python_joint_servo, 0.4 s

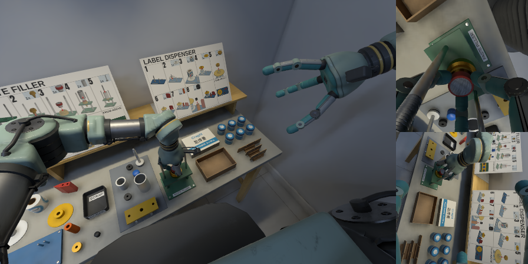R joints 27 126 -31 124 -23 56 146, 338 -329 1272, 38 71 -60, 90 -15 40, 142, tips 0 -82 147, 71 41 147, -71 41 147. L joints 84 5 -104 93 -124 91 -108, 438 -52 937, 0 0 -100, -99 -15 0, 28, tips 0 21 146, 20 -12 146, -18 -11 146. Torso joints 465. Base. Camera 100 -30 1501, 64 -23 -73, -34 -94 0
right.servo_j([0.464, 2.191, -0.547, 2.157, -0.396, 0.981, 2.548])
right.gripper.move(0.142)
right.move_thumb(0.000, -0.082, 0.147)
right.move_index(0.071, 0.041, 0.147)
right.move_middle(-0.071, 0.041, 0.147)
left.servo_j([1.465, 0.088, -1.811, 1.629, -2.163, 1.580, -1.892])
left.gripper.move(0.028)
left.move_thumb(0.000, 0.021, 0.146)
left.move_index(0.020, -0.012, 0.146)
left.move_middle(-0.018, -0.011, 0.146)
torso.move(0.465)
base.move(0.000, 0.000, 0.000)

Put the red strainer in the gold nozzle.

right.servo_j([0.463, 2.191, -0.546, 2.156, -0.396, 0.981, 2.548])
left.servo_j([1.451, 0.087, -1.820, 1.621, -2.172, 1.566, -1.888])
left.gripper.move(0.013)
left.move_thumb(0.000, 0.013, 0.143)
left.move_index(0.008, -0.006, 0.141)
left.move_middle(-0.007, -0.005, 0.141)
